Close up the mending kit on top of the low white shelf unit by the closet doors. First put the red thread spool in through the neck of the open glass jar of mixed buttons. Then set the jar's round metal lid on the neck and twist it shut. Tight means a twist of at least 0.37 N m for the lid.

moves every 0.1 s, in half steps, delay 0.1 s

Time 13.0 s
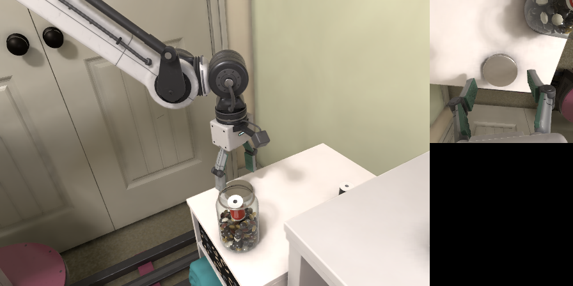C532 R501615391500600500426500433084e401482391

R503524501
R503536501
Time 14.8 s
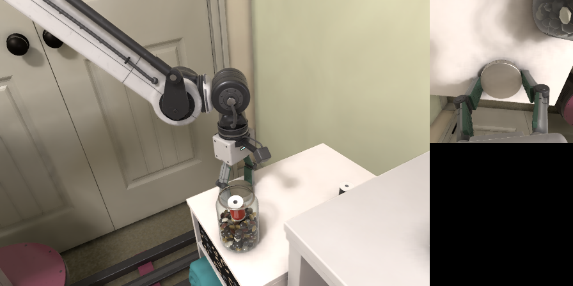C532 R501624391500600500427500432066e404488391

hold
hold
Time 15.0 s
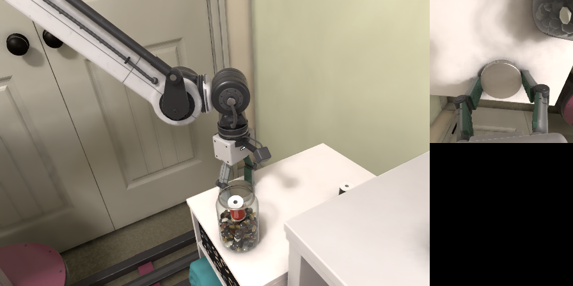C532 R501624391500600500427500432066e404488391

hold
hold
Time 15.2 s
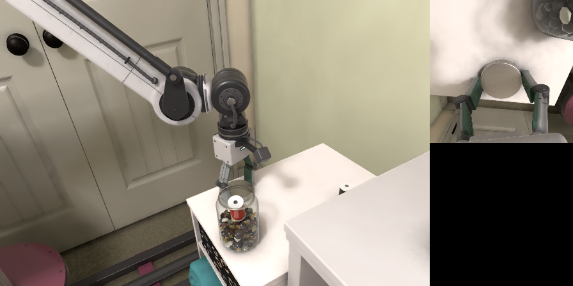C532 R501624391500600500427500432066e404488391

R500484500
R500462500
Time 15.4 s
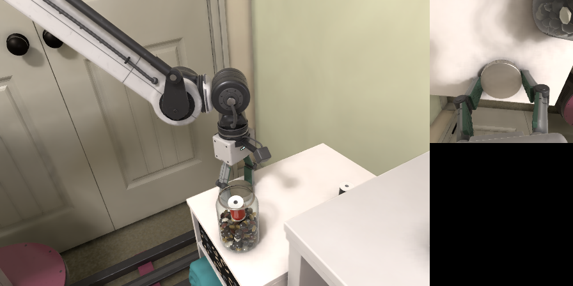C532 R501624391500600500427500432066e404488391

R500430500
R499404498
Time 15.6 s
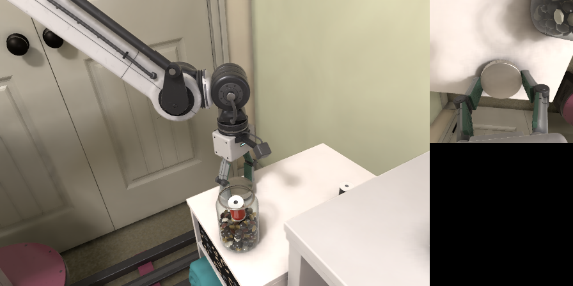C532 R502620391500600500427500432066e404487391

R499382491
R499374479
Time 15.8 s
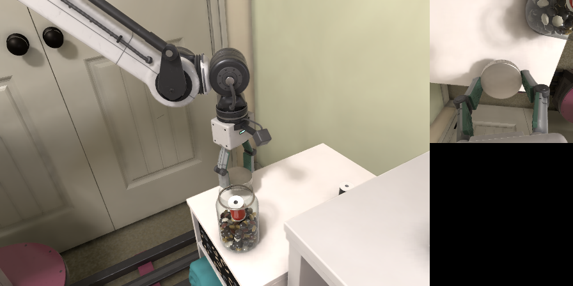C532 R501612391500600500427500432066e401482391

R498376456
R496388431
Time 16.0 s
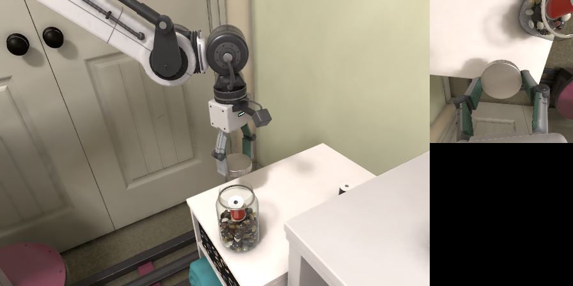C532 R501601389500600500427500432066e397476390

R494412404
R493438386
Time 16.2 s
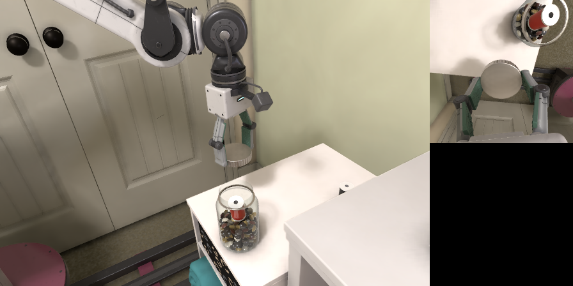C532 R501591383500600500427500432066e393471388

R494466378
R493486386
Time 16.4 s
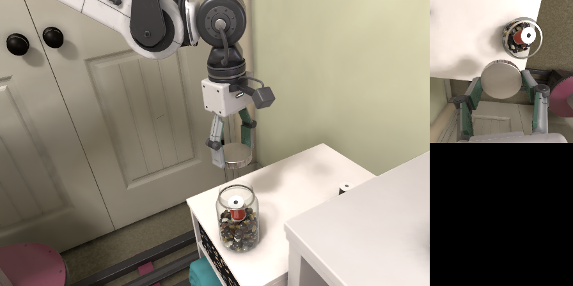C532 R501586373500600500427500432066e390468384

R496506412
R497518443
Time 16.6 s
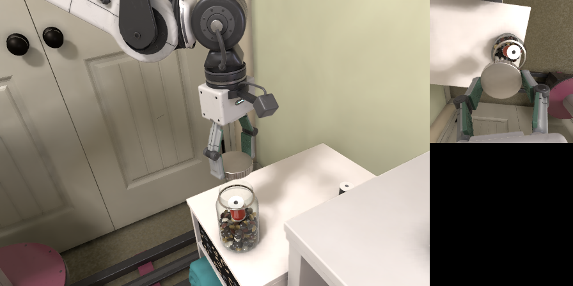C532 R500585363500600500427500432066e389468379

R499518472
hold
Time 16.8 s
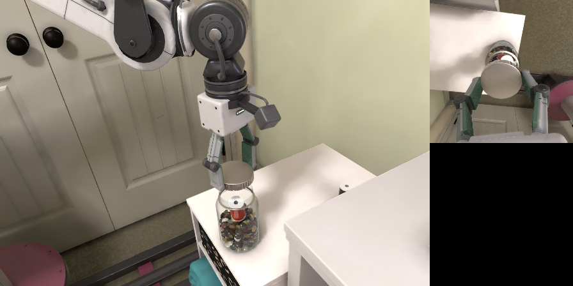C532 R500587358500600500427500432066e389469377

hold
R500500500
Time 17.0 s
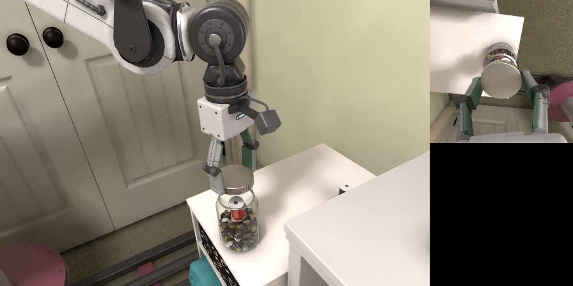C532 R500588358500600500427500432066e390469376

hold
hold
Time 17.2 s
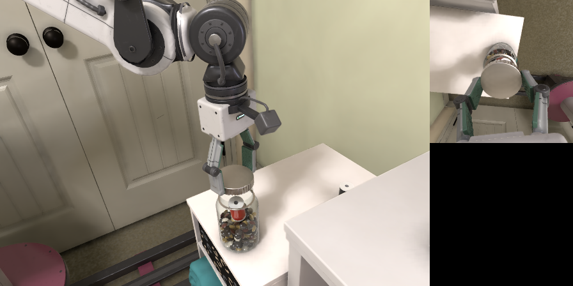C532 R500588358500600500427500432066e390469376

hold
hold
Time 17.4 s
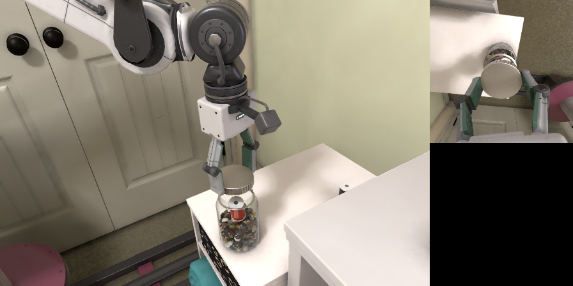C532 R500588358500600500427500432066e390469376

hold
hold
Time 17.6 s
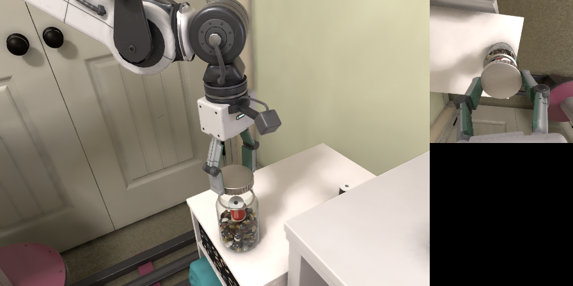C532 R500588358500600500427500432066e390469376

R500514500
R502526499
